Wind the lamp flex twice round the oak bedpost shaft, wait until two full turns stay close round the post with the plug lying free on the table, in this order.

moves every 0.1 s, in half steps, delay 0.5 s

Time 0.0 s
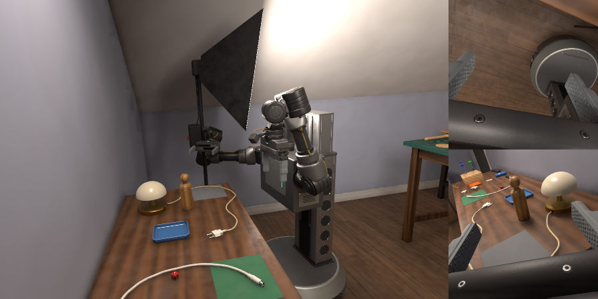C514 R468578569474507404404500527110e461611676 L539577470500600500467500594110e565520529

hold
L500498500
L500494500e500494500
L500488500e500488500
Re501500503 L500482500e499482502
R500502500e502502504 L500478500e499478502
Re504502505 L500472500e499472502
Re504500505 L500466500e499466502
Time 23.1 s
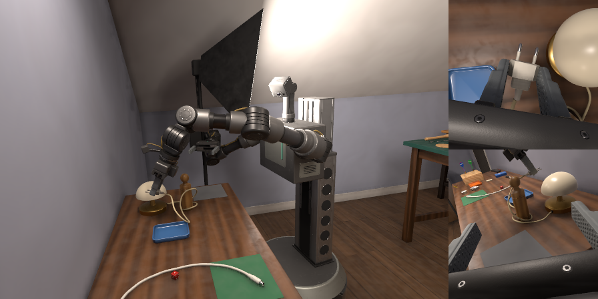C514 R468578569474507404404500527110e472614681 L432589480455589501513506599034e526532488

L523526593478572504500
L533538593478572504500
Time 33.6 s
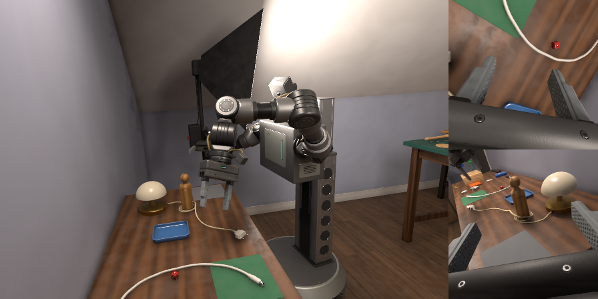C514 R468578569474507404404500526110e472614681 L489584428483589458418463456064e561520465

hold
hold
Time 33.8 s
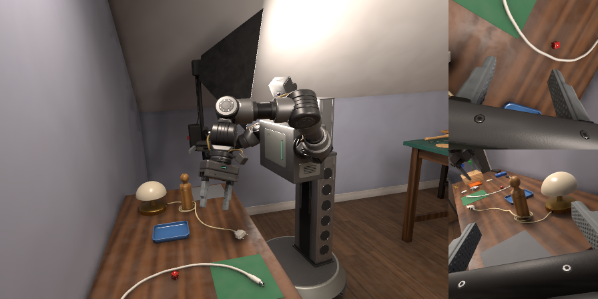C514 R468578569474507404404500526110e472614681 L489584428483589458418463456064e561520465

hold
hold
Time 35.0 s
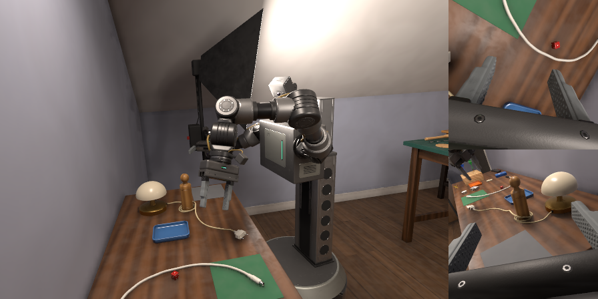C514 R468578569474507404404500526110e472614681 L489584428483589458418463456064e561520465

hold
hold
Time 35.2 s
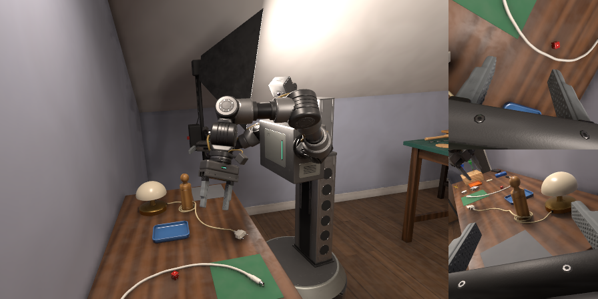C514 R468578569474507404404500526110e472614681 L489584428483589458418463456064e561520465

hold
hold
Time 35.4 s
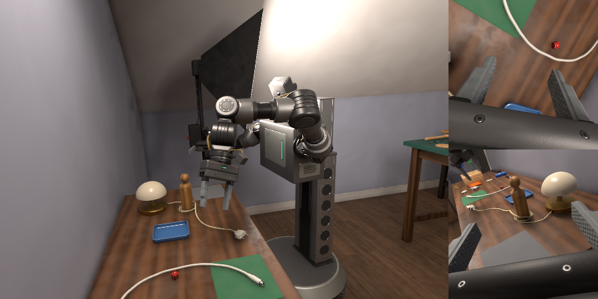C514 R468578569474507404404500526110e472614681 L489584428483589458418463456064e561520465

done
